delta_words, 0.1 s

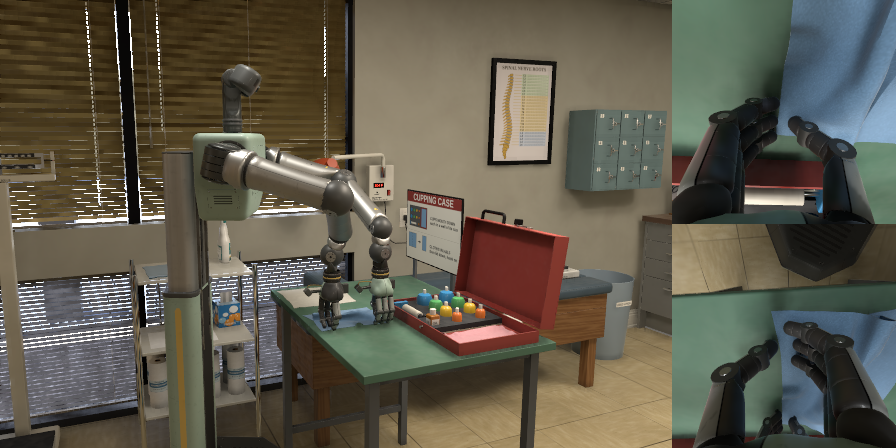R -15 612 1774, 0 100 0, -40 0 92, 16, tips 0 -16 145, 23 9 145, 0 18 147, -23 15 146. L 149 613 1834, 0 100 1, -37 -1 93, 11, tips 0 14 144, 23 -14 146, 0 -15 146, -23 -14 146. Base. Camera 631, 0 15 99, 100 0 0

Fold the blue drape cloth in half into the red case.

R right 1 down 2 near 2 tipaway 0 close 15t500500500i500504501m500495499r500499501 L right 1 down 2 near 2 tipaway 0 close 6t500494498i500499501m500499500r500500500 B500500500
